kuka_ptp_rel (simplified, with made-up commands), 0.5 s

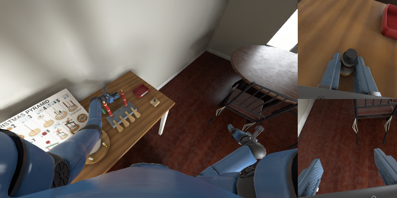R joints 60 -6 111 27 -63 144, 393 -566 113, 68 -35 -64, -45 -89 0, 94. L joints 24 29 45 59 -51 97, 702 323 28, 72 -42 -56, -50 -86 0, 26. Torso joints 750. Base. Head 3 54. Camera 103 4 826, 58 3 -81, 5 -100 0

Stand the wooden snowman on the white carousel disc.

L: PTP_REL {A1 1.65, A2 -6.43, A3 28.43, A4 -14.44, A5 -15.98, A6 21.33}
L: GRIP(0.3)
